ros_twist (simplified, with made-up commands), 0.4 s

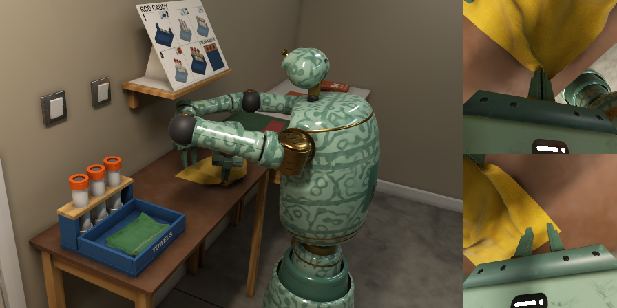R 543 34 64, -13 2 -99, 49 87 -5, 29. L 385 43 48, 13 -15 -98, -87 -49 -4, 2. Base. Camera -197 1337 805, 36 -83 -42, -90 -43 7

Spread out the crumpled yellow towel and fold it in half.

right_twist: {linear: {x: 0.000, y: 0.000, z: 0.000}, angular: {x: 0.00, y: 0.00, z: 0.00}}
right_gripper: {position: 0.029}
left_twist: {linear: {x: 0.006, y: -0.039, z: 0.000}, angular: {x: 0.00, y: 0.00, z: 0.00}}
left_gripper: {position: 0.001}
cmd_vel: {linear: {x: -0.009, y: 0.042}, angular: {z: 0.000}}
